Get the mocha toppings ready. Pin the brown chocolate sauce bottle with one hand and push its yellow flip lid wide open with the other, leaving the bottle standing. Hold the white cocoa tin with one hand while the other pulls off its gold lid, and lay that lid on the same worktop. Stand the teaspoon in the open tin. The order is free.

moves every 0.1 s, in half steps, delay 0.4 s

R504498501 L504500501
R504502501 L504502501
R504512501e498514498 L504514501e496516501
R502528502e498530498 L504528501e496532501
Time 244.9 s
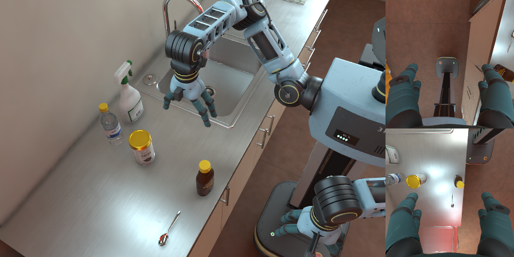C555 R489687397500600500587500450112t519434631i519566631m481566631r481434631e531652457 L557704311500600500413500550112t519566631i519434631m481434631r481566631e632663323

R502544502e498544498 L504544499e498546500
R502558500e498552500 L504558499e500552498
R504558499e498554500 L504560501e500554498
R504554501e498552500 L504554501e498554500
R504548501e500550498 L504548501e496552501
R504546501e500550498 L504546501e496552501
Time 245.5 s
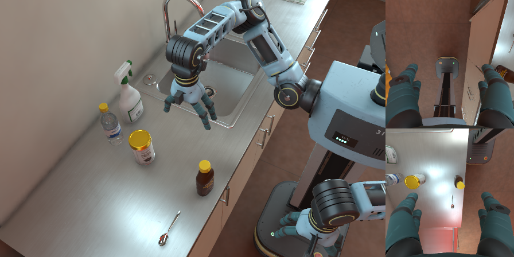C555 R489692397500600500587500450112t519434631i519566631m481566631r481434631e531656458 L557709311500600500413500550112t519566631i519434631m481434631r481566631e632667323

R504548501e498550498 L502550502e496552501
R504548501e498550498 L502548502e496550501
R504544501e498548498 L502546502e496550503
R504544501e500548498 L504546501e498550500
R504544501e500548498 L504546501e498550500
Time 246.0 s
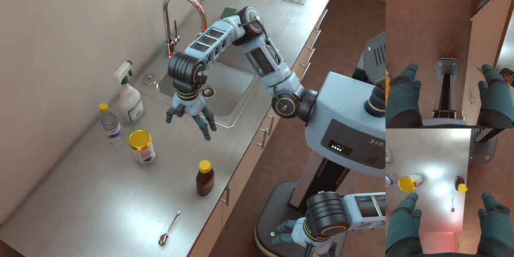C555 R489704397500600500587500450112t519434631i519566631m481566631r481434631e531668458 L557721311500600500413500550112t519566631i519434631m481434631r481566631e632679323

R504542501e499546496 L504542501e496548503
R502532502e501544494 L504532501e495546507
R502518502 L504518501
hold
hold
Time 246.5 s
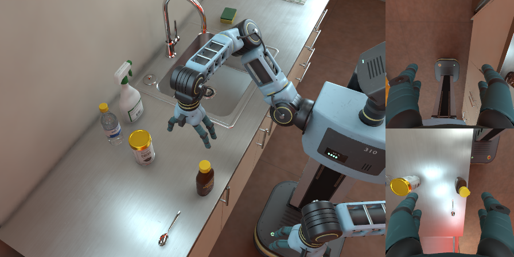C555 R489715397500600500587500450112t519434631i519566631m481566631r481434631e531679458 L557733311500600500413500550112t519566631i519434631m481434631r481566631e632690323

hold
R496502503500498500500t500503501i500495502m500495502r500505502 L500502510499506506500t500497501i500505502m500505502r500495502
R489506506500494500500t500516504i500475505m500475505r500525505 L498504523496512513500t500484505i500525506m500525506r500475506
R478512512500490500500t500506502i500491503m500491503r500509503 L493508542494522523500t500494502i500509503m500509503r500491503
R470518515500486502500t500518503i500471503m500471503r500529503 L490510559494530534500t500482503i500529503m500529503r500471503
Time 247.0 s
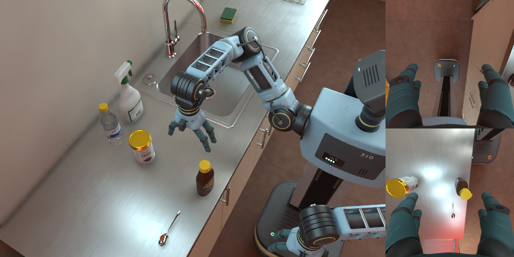C555 R489720397500600500587500450112t519434631i519566631m481566631r481434631e531684457 L557737311500600500413500550112t519566631i519434631m481434631r481566631e632695323

R463522519500484502500t500499499i500501499m500501499r500499499 L486512570493536542500t500501499i500499499m500499499r500501499
R459524521500482502500t500512501i500482500m500482500r500518500 L485512576494540544500t500487501i500521500m500521500r500479500
R457524522500482500500t500488496i500519495m500519495r500481495 L483514578492542546500t500512496i500481495m500481495r500519495
R455524522500482500500 L484514580492544546500
R455524522500482502500 L483516578492544548500
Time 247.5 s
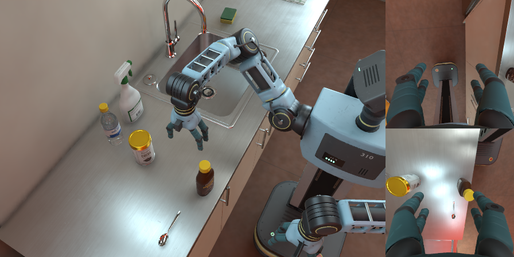C555 R485722398501600500589500455088t519445634i519549636m481549636r481451636e529686458 L555738317488599497420492560088t519555635i519450636m481450636r481550636e638693320

R457524522500482502500 L483516578492544546500
R457524520500482502500 L483516578492544546500
R457524520500482502500 L483516578492544546500
R455524522500482502500 L483516578492544548500e510514488
R457524522500482502500 L481516576492542548500e503512491
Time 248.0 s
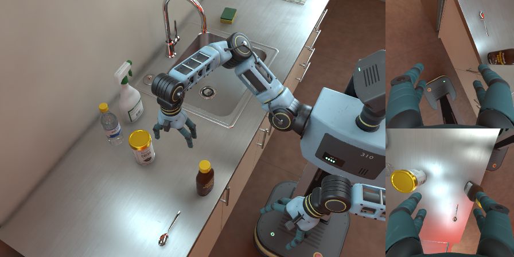C555 R474727403501600500595499468103t519439631i519558632m481558632r481442632e524691458 L550741334454589500450474582103t519561632i519442633m481442633r481558633e650692315

R457524522500482502500 L481516576492542546500e491514494
R457524522500482502500 L481518578492544546500
R455524522500482502500 L482524580494544544500
R455524520500482502500 L481532587493542542500
R455522520500482502500 L478544593493538540500
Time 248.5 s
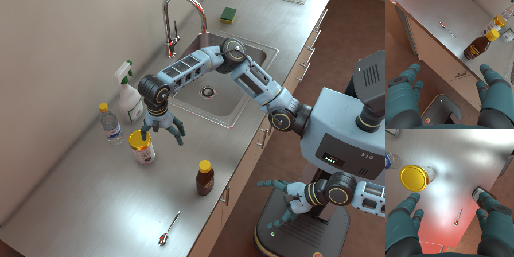C555 R464733408500600500598500482107t519438631i519561631m481561631r481439631e520695457 L545745351428568514490470595108t519562631i519438631m481438631r481562631e653695312

R457522522500482502500 L475552598493536540500
R458518526500482502500 L471558603494534538500
R459514530500484502500 L470562607494532538500e436680517
R461510533500488500500 L472564605496530535500e445680536
R465506533500490502500 L475562598495526531500e456662550
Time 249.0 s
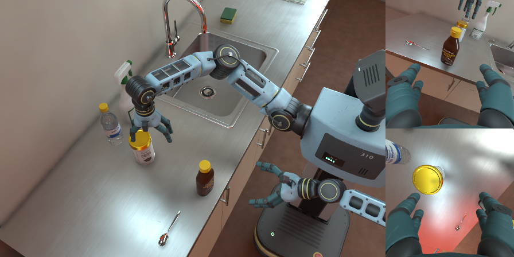C555 R453739412500600500600500496107t519438631i519562631m481561631r481439631e515699454 L539750370418544536529479593108t519562631i519438631m481438631r481562631e645709307

R474504527500492502500 L479548577496520525500e470620550
R483500519 L485534555497514519500e479580542
L493520532498508511500e488544526
R501498504
hold
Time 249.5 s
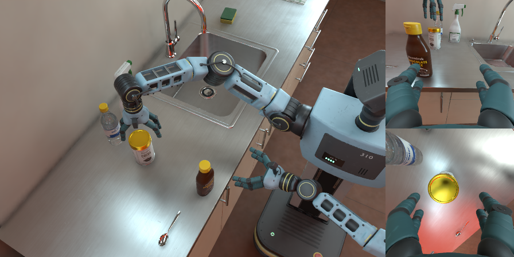C555 R443742418500600500600500508107t519438631i519562631m481561631r481439631e512702450 L533763394420524555555494583108t519562631i519438631m481438631r481562631e632745311

hold
hold
hold
hold
R506498501 L504498501
